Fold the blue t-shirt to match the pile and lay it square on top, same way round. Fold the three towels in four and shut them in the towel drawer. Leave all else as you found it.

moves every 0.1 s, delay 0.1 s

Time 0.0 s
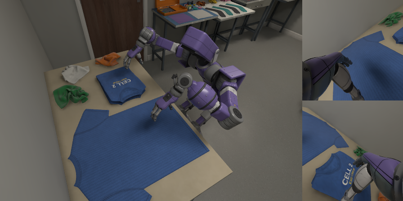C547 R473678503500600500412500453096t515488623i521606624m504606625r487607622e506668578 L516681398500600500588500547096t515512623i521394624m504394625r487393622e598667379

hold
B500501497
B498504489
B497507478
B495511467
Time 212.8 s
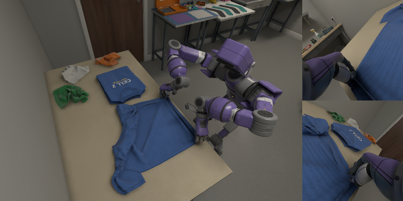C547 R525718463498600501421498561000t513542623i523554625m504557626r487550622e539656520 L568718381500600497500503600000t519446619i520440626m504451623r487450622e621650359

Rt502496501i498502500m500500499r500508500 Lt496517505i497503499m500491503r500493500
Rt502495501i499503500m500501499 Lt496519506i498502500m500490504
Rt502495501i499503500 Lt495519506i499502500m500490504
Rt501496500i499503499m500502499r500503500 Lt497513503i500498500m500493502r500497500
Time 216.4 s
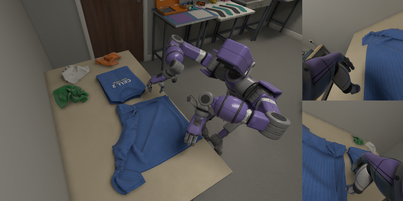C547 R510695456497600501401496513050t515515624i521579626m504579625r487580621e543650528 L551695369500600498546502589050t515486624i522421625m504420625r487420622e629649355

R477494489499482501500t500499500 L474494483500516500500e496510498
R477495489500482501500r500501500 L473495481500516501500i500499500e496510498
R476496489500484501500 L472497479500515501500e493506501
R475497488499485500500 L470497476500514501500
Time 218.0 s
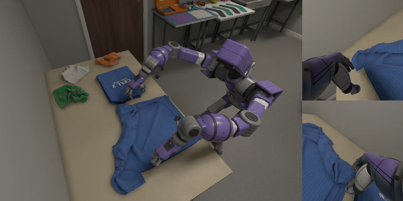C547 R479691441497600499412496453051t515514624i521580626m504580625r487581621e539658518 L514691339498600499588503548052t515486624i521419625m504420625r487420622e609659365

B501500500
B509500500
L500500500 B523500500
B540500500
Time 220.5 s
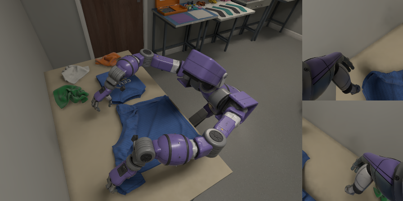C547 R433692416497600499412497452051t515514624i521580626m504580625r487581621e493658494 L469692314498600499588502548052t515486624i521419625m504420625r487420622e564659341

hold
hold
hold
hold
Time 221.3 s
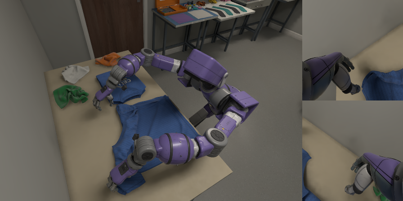C547 R436691418497600499412496452051t515514624i521580626m504580625r487581621e494658495 L470691315498600498588503548052t515486624i521419625m504420625r487420622e565659341

R523501509500499500500 L496502513500502500500
R527501510500498500500 L496502515500503500500
R528502511 L496503515500504500500
R528503511500498499500r500499500 L496504515500504500500i500501500m500501500
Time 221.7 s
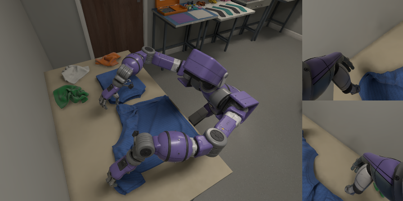C547 R443691420496600498413496451051t515514624i521580626m504580625r487581621e496658503 L469691319498600498589503545052t515486624i521419625m504420625r487420622e564659341

R529504510500498499500 L495505515500503500500
R529504510500498499500 L495506515500503500500
R528504510500498499500 L496507515500504500500
R528506511501498499500t500501500i500499500e507501517 L496509515500505500500t500499500r500501500
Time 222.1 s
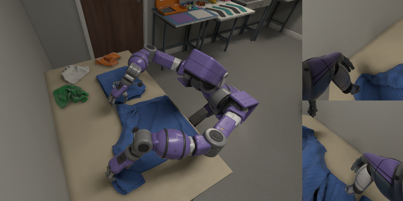C547 R457693425496600498414496448051t515514624i521580626m504580625r487580621e498659511 L467693326497600498591503540051t515486624i521420625m504420625r487420622e564660341

R528508510501497499500e508499517 L496510515500505500500
R527509510500497499500e507503515 L496512515500505500500
R527511509500497499500m500499500e506506514 L495516514500506501500i500501500
R525514508500497500500t500501500i500499500r500499500e506507515 L495518513501506501500t500499500
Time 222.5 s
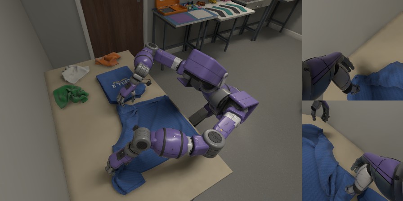C547 R468696429497600498416496445050t515514624i521579626m504580625r487580621e501660518 L465697332497600498594503534050t515486624i521420625m504420625r487420622e563662341

R522518506500496500500 L496523511501507500500m500501500
R518522504500496499500 L497526510500508500500
R511527502500496499500 L498528506500507500500e502513497
R506529501 L499526503500505500500e500509498
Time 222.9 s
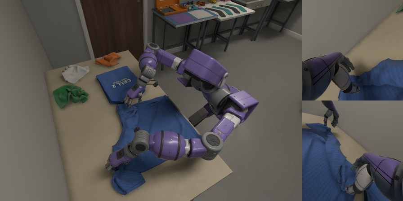C547 R477703432497600498419496441049t515515625i521578626m504579625r487579621e503663523 L463706337497600499597503524049t515485624i521421625m504421625r487420622e563667340

R503526500500498500500 L499522501500503500500
R502522500 L499518501
R501517500500499500500 L500514500500501500500
R500512500 L500510500
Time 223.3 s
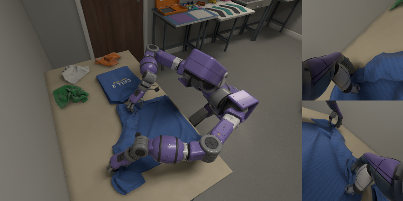C547 R479713432497600498421496439049t515515625i521578626m504579625r487579621e503667524 L463716338497600499598503519049t515485624i521421625m504421625r487420622e563671340

R500506500 L500505500500501500500
hold
hold
hold
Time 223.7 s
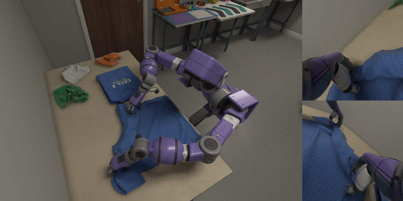C547 R479717432497600498421496438049t515515625i521578626m504579625r487579621e503669525 L463718338497600499598503518049t515485624i521421625m504421625r487420622e563673339

hold
Rt500503500i500498500m500499500r500495500 Lt500497500i500502500m500501500r500505500
Rt501513498i500492499m500496499r500494500 Lt501486498i500508499m500504499r500506500
Rt500503500i500497500m500499500r500497500 Lt500496500i500502500m500502500r500503500
Rt500498500i500501500m500499500r500501500 Lt501486497i500508499m500506499r500505500
Rt499497500i500501500r500499500 Lt502477493i499514497m500509498r500505500
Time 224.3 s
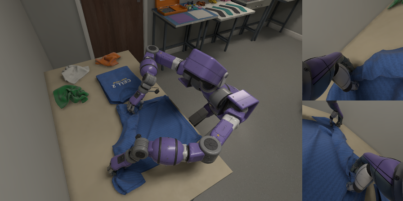C547 R479717432497600498421496438039t516521624i521574625m504577625r487575621e503669525 L463718338497600499598503518037t515477624i521426625m504424625r487425622e563673339

Rt500505500i500496500m500499500r500495500 Lt502476493i499515497m500510498r500505500
Rt500501500i500498500m500498500r500499500 Lt501490498i500508499r500505500
Rt500505500i500497500m500498500r500497500 Lt499503503i500501501m500503501r500506500
Rt501515497i500491498m500494499r500496500 Lt499506503i500499501r500504500
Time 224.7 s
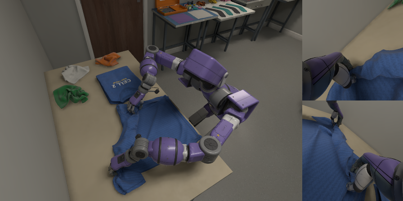C547 R479717432497600498421496438037t515522624i521573625m504575625r487573622e503669525 L463718338497600499598503518005t517457619i521439623m504434623r487432622e563673339

Rt500501500i500498500m500496500r500499500 Lt499510503i500496501m500498501r500499500
Rt500506499i500495499m500497500r500496500 Lt499515503i500492502m500495501r500495500
Rt499493502i500503501m500499501r500501500 Lt499515503i501492502m500495501r500495500
hold
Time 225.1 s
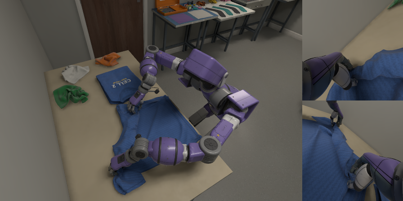C547 R479717432497600498421496438025t515529623i521567625m504571625r487569622e503669525 L463718338497600499598503518023t515470623i521433625m504431625r487431622e563673339

Li500498500
Rr500501500 Lt500501500
Rt500499500
Rt500502500i500498500m500497500r500498500 Lt500496500i500502500m500501500r500505500
Lt501488498i500506499m500503499r500506500
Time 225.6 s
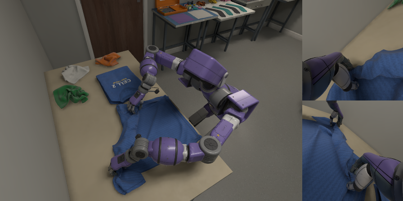C547 R479717432497600498421496438031t515524625i521570625m504571626r487571622e503669525 L463718338497600499598503518032t515477624i521430625m504430625r487429622e563673339

Lt500496500i500503500m500501500r500503500
Lt500502500i501500500m500501500r500498500
Rt500502500i500499500m500499500r500495500 Lt499504501r500501500
Rt501509498i500495499m500497499r500493500 Lt501488497i500507498m500503499r500504500
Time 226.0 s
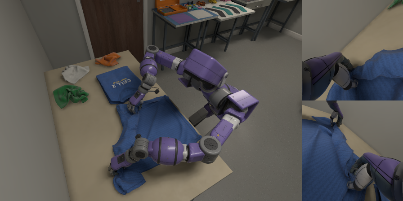C547 R479717432497600498421496438027t515526625i521568625m504568626r487569622e503669525 L463718338497600499598503518025t515472624i521433625m504431625r487433622e563673339

Rt500502500i500498500m500498500r500498500 Lt503474491i499515496m500507498
Rt500506498i500496499m500498499r500497500 Lt500502501i499500501m500501501r500499500
Rt501510497i500494499m500497499r500497500 Lt499503501i500498501m500500501r500502500
Lt500494499i500504499m500503500r500503500
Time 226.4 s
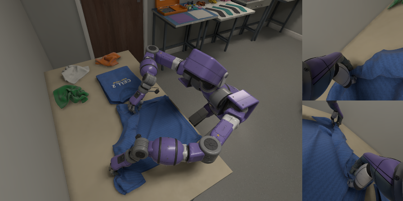C547 R479717432497600498421496438017t515532623i521564625m504565625r487563622e503669525 L463718338497600499598503518010t516462622i521438625m504435625r487436622e563673339

Rt501515495i499492498m500495499 Lt502480492i500512496m500507497
Rt502522490i499486495m501492497r500498500 Lr501503499
Rt503524488i499485494m501491497 Lt503478489i499514494m500507497r500503499
Rt503523488i499484493m500492497r500498500 Lt503477488i499516494m501507498r500502500
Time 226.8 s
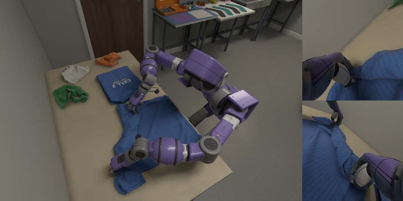C547 R479717432497600498421496438000t516545620i521559624m504560623r487560622e503669525 L463718338497600499598503518001t516456620i521441624m504440623r488440622e563673339

Ri499483493m500492497r500498500 Lt504475487i499517493r500502500
Rt504523487i500482493m500491497r500497500 Lt504475486i499519493m501507498r500502500
Rt504524487i501481492 Lt503474485i498520492m500508497r500502500
Ri501480492m500491497r500498500 Lt503474485r500502500
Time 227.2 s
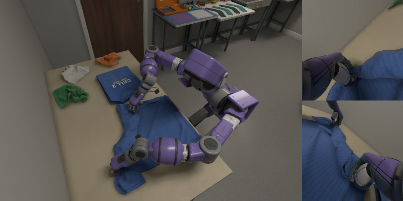C547 R479717432497600498421496438000t516546620i520559624m504559624r487557622e503669525 L463718338497600499598503518000t517455621i522440625m505442623r487442622e563673339

Rt503525486m501490496r500498500 Lt503473485i498521491m500508497r500502500
Rt503525486r500498500
Ri495480492m501488495r500498500 Li501522491
Rt502525486 Lm501508497r500501500
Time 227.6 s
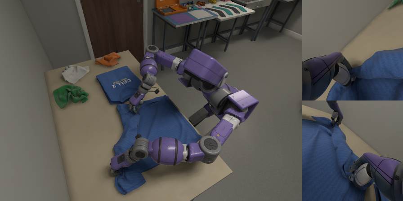C547 R479717432497600498421496438000t518546620i525558625m505560625r487555622e503669525 L463718338497600499598503518000t514454621i517440625m504442624r487444622e563673339

Rt502526486i495480491
Rt503527485i497479490r500499500
Rm500488495 Li504523491m500509496r500501500
Lt505473485
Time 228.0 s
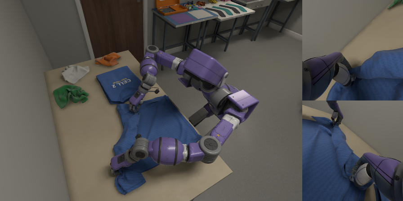C547 R479717432497600498421496438000t515546621i519558625m504559625r487554622e503669525 L463718338497600499598503518000t514454621i516440625m504442624r487445622e563673339

Rr500499500
Ri499478490m501487494 Lt505472484r500501500
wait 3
R500497500 L500497500i504524490
R499493500 L500494500
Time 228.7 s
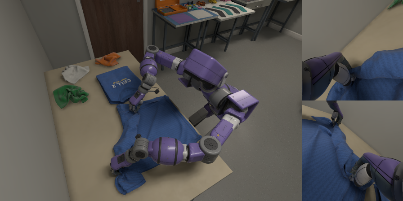C547 R479717432497600498421496438000t515546621i519558625m505559626r487553622e503669525 L463718338497600499598503518000t514455621i516440625m503443624r487446622e563673339

R498488499 L501489499
R498485499 L501486499
R497481498 L501482498500499501500
R495478497500501500500 L502479498500497501500
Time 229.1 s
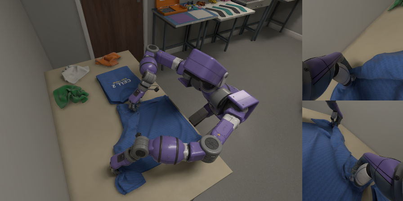C547 R479712432497600498421496438000t515546621i519558625m505559626r487553622e503667524 L463714338497600499598503518000t514455621i516440625m503443624r487446622e563671339

R492476495500502501500 L503478497500496501500
R491476495500502501500 L504478497500496501500
R489478494499502501500e498488491 L505479497500495501500
R487479493499502501500 L507479497500495501500e506487497
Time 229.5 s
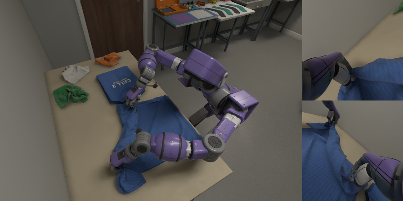C547 R475702430496600497420495440000t515546621i519558625m505559626r487553622e502664522 L464705337495600499597505523000t514455621i516440625m503443624r487446622e564667339

R486481492499502501500 L507481498499496501500e508486497
R485482491499502501500 L508481498499496501500
R484484490499502501500 L508484498500496501500
R483484490499502502500 L508483497500496502500
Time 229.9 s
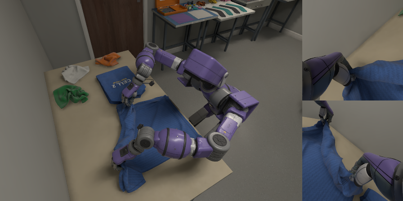C547 R469694427495600496418494443000t515546621i519558625m505559626r487553622e501660518 L467697336494600498595507529000t514455621i516440625m503443624r487446622e567662337

R485487491 L508487498500496501500
R487491493500501501500 L507489499500497500500
R490493494 L505492499500498500500
R493495496500501501500 L504495499500499500500
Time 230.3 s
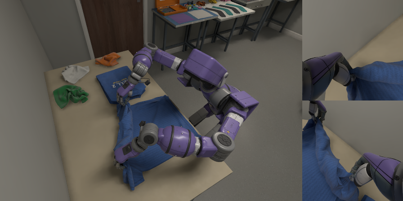C547 R463689423493600496417492444000t515546621i519558625m505559626r487553622e499657513 L470692335492600497594508534000t514455621i516440625m503443624r487446622e570659336

R496497498
hold
hold
hold
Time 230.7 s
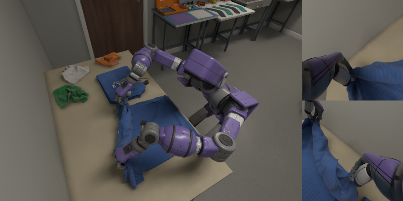C547 R462688422493600496417492445000t515546621i519558625m505559626r487553622e499657511 L471691335492600497594508534000t514455621i516440625m503443624r487446622e571659335

hold
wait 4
R500497499499501500500 L504496499499499502500
R499493499498501502500 L508491499499498503500
R499487498497501504500 L513486498498497504500
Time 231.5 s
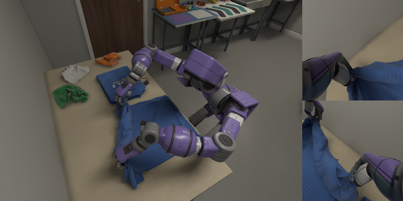C547 R462688422493600495417491445000t515546621i519558625m505559626r487553622e499657511 L471691335491600497593509535000t514455621i516440625m503443624r487446622e572659335

R498482498497502505500 L516482498498497505500
R498477498496503506500e499501498 L520477496497496506500
R498474498495503507500 L524472495497496508500
R498472498495503508500 L525469497496495508500e529490490
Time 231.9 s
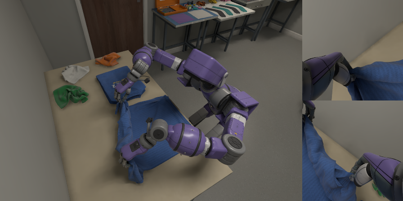C547 R461681421486599491416483448000t515546621i519558625m505559626r487553622e499656511 L477683334484599493591517539000t514454621i516440625m503443624r487446622e579657331

R498470498495503508500e499499496 L524468498496495508500e527487493
R499469497495503508500 L522468499496495508500t506472484e523493494
R498471499495503508500 L521469499496496509500e517500494
R499467499494502510500 L520466500495497510500e518501494
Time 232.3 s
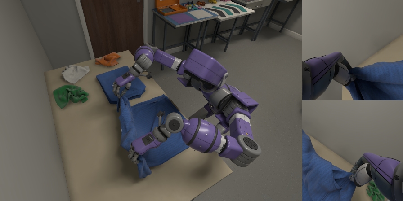C547 R460669420475596485417471453000t515546621i519558625m505559626r487553622e499656510 L487671332473595486585530543000t514454621i516440625m503443624r487446622e590653328

R501467499494501511500e499501498 L519466501495499510500e516501495
R501467499494501511500 L519465501494500510500e514504495
R500469499495500511500 L518467501494500510500m501509496
R500466500494500511500 L517466501494500510500
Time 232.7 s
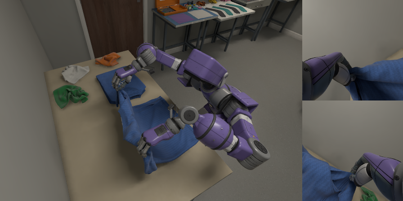C547 R459656420461590478421455458000t515546621i519558625m505559626r487553622e499655510 L494656332460589479578545542000t514454621i516440625m503443624r487446622e597654325

R501466500494500511500e500499498 L516465502495500510500r500501500e510502497
R500466500494500510500e498502497 L515465503495500510500
R500468500495500510500e499499496 L513467502495500510500
R500471500495500509500 L511469503495500509500e505500499
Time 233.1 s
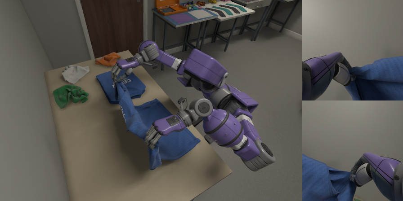C547 R459641419448580471429441462000t515546621i519558625m505559626r487553622e499653509 L500642333448580472571559538000t514454621i516440625m503443624r487447622e602655324

R501474501496500508500 L509473503495500508500e500503499
R501481500497500506500 L506481502497500506500e498504499
R501486500498500505500 L504487501498500504500
L502492501499500502500
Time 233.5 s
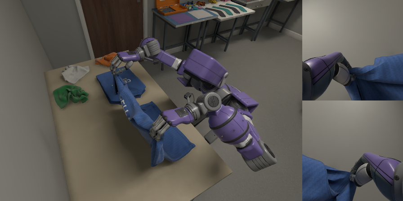C547 R459631419440573467435432465000t515546621i519558625m505559626r487553622e499652509 L504631333439573467564569534000t514454621i516439626m503443624r487447622e603655324

R500498500499500501500
hold
hold
hold
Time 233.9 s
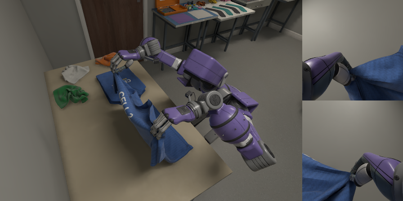C547 R459629419438571466438429467000t515546621i519558625m505559626r487553622e499651509 L504628334438571467562571534000t514454621i516439626m503443624r487447622e602655324

hold
hold
hold
B499500500
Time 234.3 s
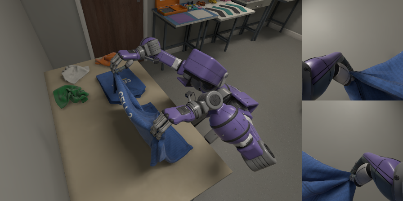C547 R459629419438571466438429467000t515546621i519558625m505559626r487553622e499651509 L504628334438571467562571534000t514454621i516439626m503443624r487447622e602655324

B494500500
B487500500
L502499501 B478500500
B469500500
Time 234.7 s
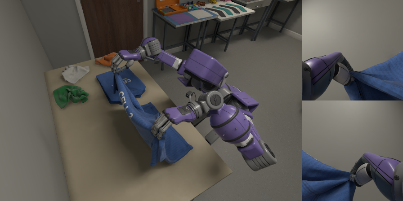C547 R460629420438571466438429467000t515546621i519558625m505559626r487553622e501651510 L506629334438571467562571534000t514454621i516439626m503443624r487447622e604655325

B461500500
B453500500
B447500500
B440500500
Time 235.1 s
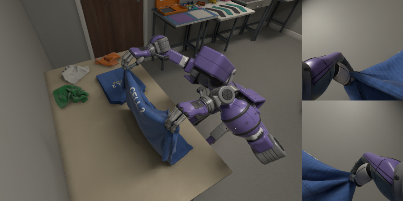C547 R474629427438571466438429467000t515546621i519558625m505559626r487553622e515651517 L519629342438571467562571534000t514454621i516439626m503443624r487447622e618655332

B435500500
B432501499
B430501499
B427500500
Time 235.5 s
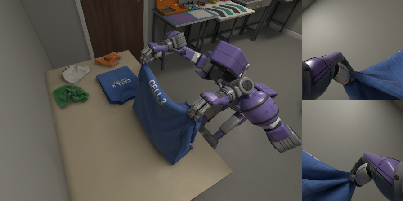C547 R497629440438570466438429467000t515546621i519558625m505559626r487553622e538651529 L543628355438571467562571534000t514454621i516439626m503443624r487447622e641655344

B425500500
B425500500
B426500500
B429500500
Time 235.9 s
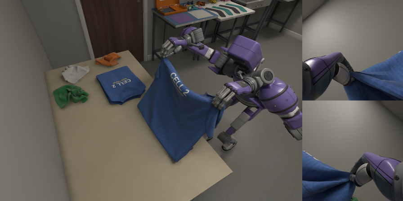C547 R524629454438570466438429467000t515546621i519558625m505559626r487553622e565651544 L569628369438571467562571534000t514454621i516439626m503443624r487447622e667655359

B432500500
B436500500
B440500500
B446501499
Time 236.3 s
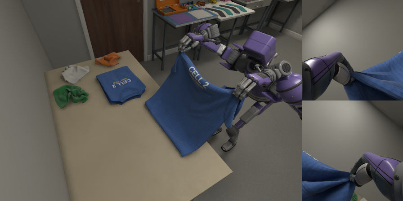C547 R549629468438571466438429467000t515546621i519558625m505559626r487553622e590651557 L594628382438571467562571534000t514454621i516439626m503443624r487447622e692655372

B452501499
B460500500
B468500500
B477500500
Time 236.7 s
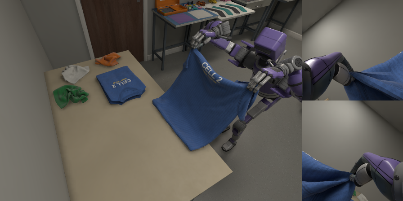C547 R567629477438570466438429467000t515546621i519558625m505559626r487553622e608651567 L612628392437571467562571534000t514454621i516439626m503443624r487447622e710655382

B485500500
hold
hold
hold
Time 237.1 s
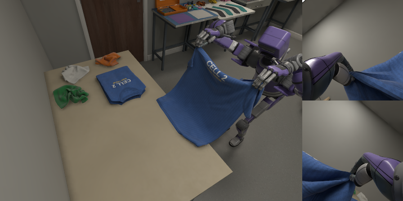C547 R573629481438570466438429467000t515546621i519558625m505559626r487553622e614651570 L619628395437571467562571534000t514454621i516439626m503443624r487447622e716655385

hold
hold
hold
hold
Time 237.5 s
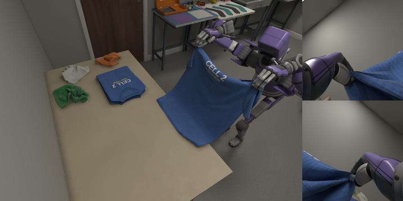C547 R572629481438571466438429467000t515546621i519558625m505559626r487553622e613651570 L618628395438571467562571534000t514454621i516439626m503443624r487447622e716655385

hold
hold
hold
hold
